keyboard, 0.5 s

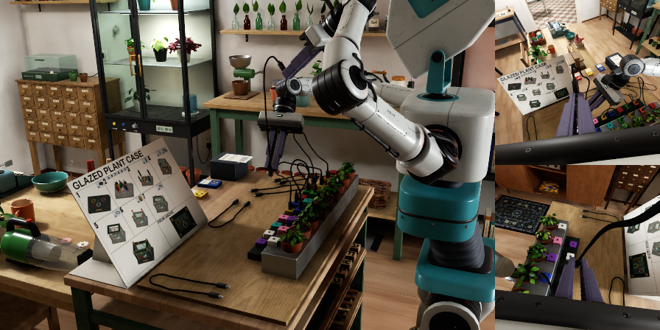R 56 505 1415, -24 75 -62, -93 0 36, 12. L 102 226 1345, -57 67 47, 65 2 76, 4. Base. Camera 721, -1 33 94, 100 3 0

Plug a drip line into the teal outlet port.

R> d4 f90 s5 i3 l1 x12 L> a66 f93 w1 i2 q8 j6 x4
